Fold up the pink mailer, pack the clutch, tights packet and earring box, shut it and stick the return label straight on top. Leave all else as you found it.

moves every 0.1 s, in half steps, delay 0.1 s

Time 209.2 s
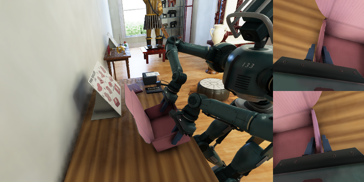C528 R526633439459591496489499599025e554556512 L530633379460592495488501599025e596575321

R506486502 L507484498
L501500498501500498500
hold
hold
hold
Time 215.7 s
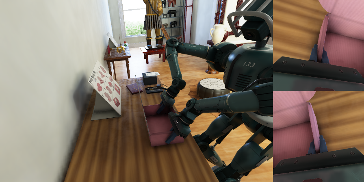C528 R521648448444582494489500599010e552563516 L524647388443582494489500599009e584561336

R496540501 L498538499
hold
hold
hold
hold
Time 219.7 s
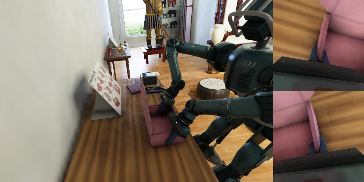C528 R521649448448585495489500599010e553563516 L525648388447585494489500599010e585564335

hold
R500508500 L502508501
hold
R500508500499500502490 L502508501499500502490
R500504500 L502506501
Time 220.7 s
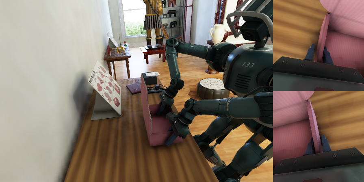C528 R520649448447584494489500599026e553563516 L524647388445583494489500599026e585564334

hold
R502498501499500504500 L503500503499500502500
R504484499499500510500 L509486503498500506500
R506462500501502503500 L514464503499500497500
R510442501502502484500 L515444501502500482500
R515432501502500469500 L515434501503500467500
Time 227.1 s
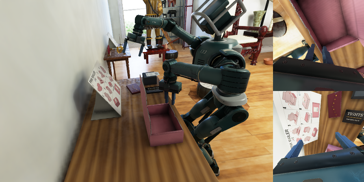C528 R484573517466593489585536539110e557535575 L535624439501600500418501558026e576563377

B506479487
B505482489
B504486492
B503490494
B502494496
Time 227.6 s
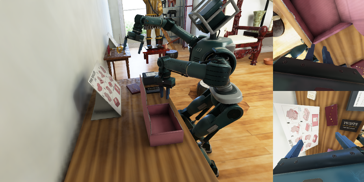C528 R483573532465593490586536535110e558535587 L531624453501600500421501561026e570563388

hold
hold
hold
hold
hold
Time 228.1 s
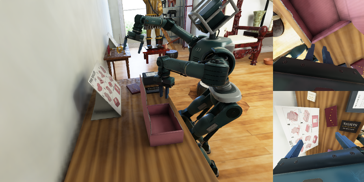C528 R483573532465593490586536535110e558535587 L531624453501600500421501561026e569563389

hold
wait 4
R500554500502502490500
R500606500505504480500
R496628498507504476500
R498624498507504476500
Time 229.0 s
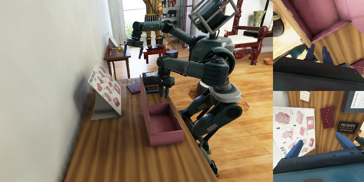C528 R483591532477597494591524534110e553543586 L531624453501600500421501561026e569563389

R500622500507504476500
R500622500505506478500
R500622500505506478500e471562469
R500610500505504478500e475562463
R500568498502502486500e485542474
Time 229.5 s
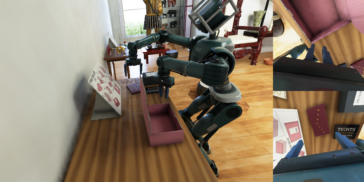C528 R484624532498600500595502531110e544560578 L531624453500600500421500561026e569563389

R500524500
hold
hold
hold
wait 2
R500498500
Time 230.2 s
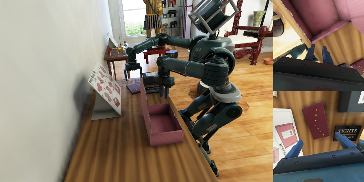C528 R484627532500600500595500531110e544562577 L531624453501600500421501561026e569563389

R500498498
R500498498
hold
hold
R495536520500494500500
R491574538500490500500
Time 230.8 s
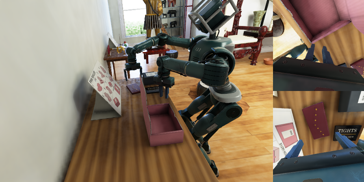C528 R483632535500600500594500533110e544563578 L531624453500600500421500561026e569563389

R491594536500492500500
R495590522502494500500
R498570508
R498546502
R500526500
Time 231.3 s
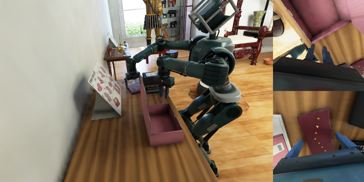C528 R482650539500600500593500537110e542575579 L531624453501600500421501561026e569563389

R500514500500500500495
R500506500
R500502500
R500500500500502500495
hold
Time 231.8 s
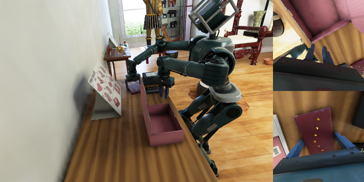C528 R482652539500600500593500536100e542576579 L531624453501600500421501561026e569563389

R500500500500500500495
hold
R500500500500500502495
hold
R500500500500500500495
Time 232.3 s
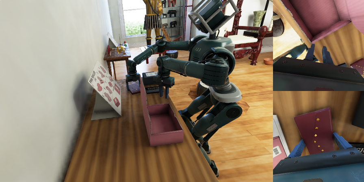C528 R482652539500600500593500536095e542576580 L531624453501600500421501561026e569563389

R500498500500500500504 L500500508500502500540
R500486500 L499502548500514500540
R500468504 L497502592500528500540
R502436516 L497504614500534500540e411448587
R505410534500504500500 L496504616500536500540e417454594
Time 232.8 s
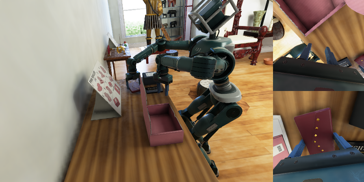C528 R482642541499600500593500536095e543571582 L530624473501600499435501576061e555555401

R508410564500508500500 L499502614502536500540e425470602
R513426590498510498500 L499502616502536500540e433480602
R515438606498512498500 L497504616502536500536e441488606
R513444602500512500500 L497504616502534500500e451494609
R508466562500508500500 L497504614502534500500e459502609
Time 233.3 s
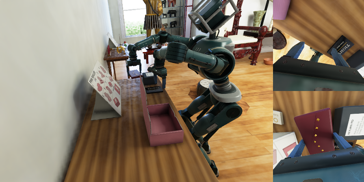C528 R485625564499600500596501527095e551559601 L529625502501600499461501592101e537549430

R503488520 L497502614502536500500e467508607
L497504612502536500500e477510607
L497504604502532500500
R500500500 L498500566502520502500
L497500522
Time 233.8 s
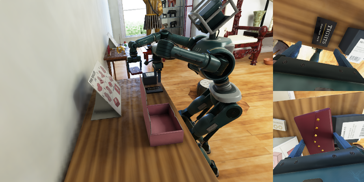C528 R485623567500600500597500526095e552559602 L528626529500600499489501599110e531552456

L498498502
L498500500500500500500
hold
L500500500
R500500500500500500505 L496506500500500500496
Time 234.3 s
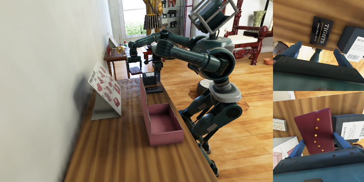C528 R485623567500600500597500526095e552559602 L528626529500600500489500599110e531552457

L478536501
L462570501500502500497
L466588501
R500498500 L480588501
L492570500
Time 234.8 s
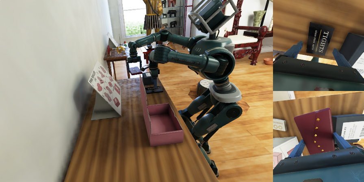C528 R485624567500600500597500526095e552559602 L521644529500600499490501600103e528563459

L498546500
L500526500e498510504
L500514500502500500496e500500504
L500506500e500500502
L500502500500500500496
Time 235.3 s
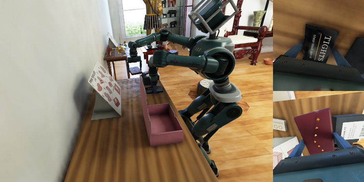C528 R485623567500600500597500526095e552559602 L521651529500600500490500600099e527566461

L500500500500500500496
L500500500500500500496
L500500500500500500496
L500500500500500500496
L500500500500500500496
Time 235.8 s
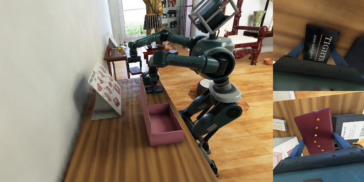C528 R485623567500600500597500526095e552559602 L521651529500600500490500600089e527567461

hold
L500500500500500500496
L500500500500500500496
L500500500500500500505
L500496500
L500486500
L500470496
L501440482500494502500
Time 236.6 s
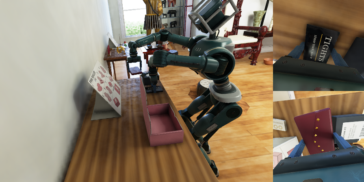C528 R485623567500600500597500526095e552559602 L521649529500600500490500600088e528565460

R506498494502504500500 L503418462500488500500
R539498473502520500500 L504428426498478500500
R574498450500538500500e523462519 L503450396498468500500
R590496441500548500500 L504462380500464500500e533468385
R592496441498550498500 L504466376500462498500e544476381
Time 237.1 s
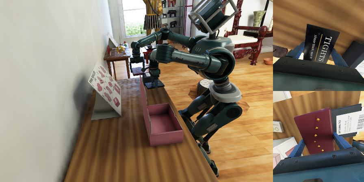C528 R496623560499600501600501506095e556552605 L521632510499600500471500596088e534554436

R590498441498548498500 L504468374498462498500e554486382
R590498441500548498500 L504468374498462498500e564494384
R592498439500548498500 L504468374498460500500e573502386
R584498444500546498500 L504472382498464500500e575510400
R551498468500528498500 L502484428498478500500
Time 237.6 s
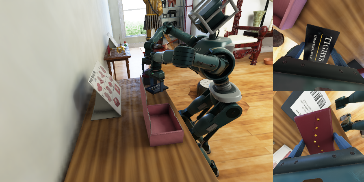C528 R523623542500600501590501457095e560542603 L523623473500600501436499577088e552553405

R516498488498510498500 L501496476
R500500500 L498500498
hold
hold
hold
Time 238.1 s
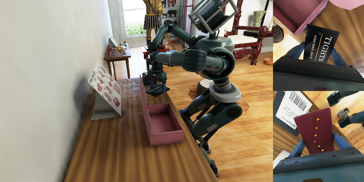C528 R525623541501600500588499453095e560541603 L523622470500600500434500575088e554553403

B500500503
B501500511
B502500522
B503500533
B504499543
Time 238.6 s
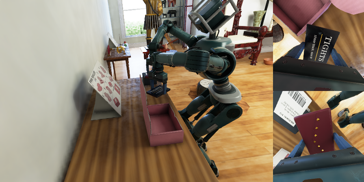C528 R523623535500600500591500458095e554541599 L525622464500600500429500571088e560553399

B505499552
B506499561
B506499567
B506499572
B507499575
